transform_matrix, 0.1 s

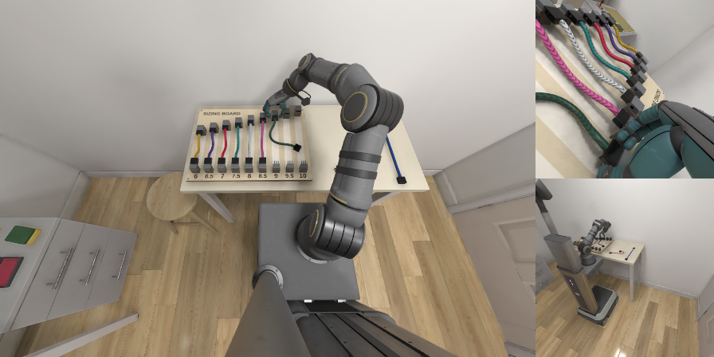R 536 128 852, -1 0 -100, -3 100 0, 33, tips 16 16 104, 17 62 105, 3 61 104. Base. Head 0 66. Camera 0 158 1415, 41 0 -91, 0 -100 0
matrix: -1.000 -0.030 -0.007 0.536 -0.030 1.000 0.002 0.128 0.006 0.002 -1.000 0.852; gripper: 0.033; thumb: 0.016 0.016 0.104; index: 0.017 0.062 0.105; middle: 0.003 0.061 0.104
base: 0.000 0.000 0.000
head: -0.001 1.149

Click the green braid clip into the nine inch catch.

matrix: -0.992 -0.125 -0.007 0.534 -0.125 0.992 0.001 0.128 0.007 0.001 -1.000 0.864; gripper: 0.038; thumb: 0.013 0.015 0.105; index: 0.018 0.064 0.105; middle: 0.004 0.068 0.105
